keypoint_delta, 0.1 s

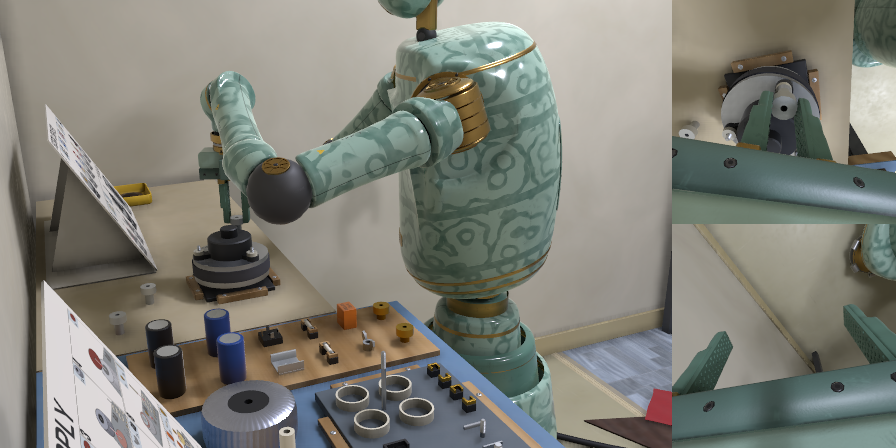R 241 576 1898, 2 100 1, 0 1 -100, 110. L -189 399 1232, 0 100 0, 100 0 -4, 23. Base. Camera 1328, -1 32 95, 100 3 0

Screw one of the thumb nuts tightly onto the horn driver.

R500500500 L500501500511501500491501501 B500500500
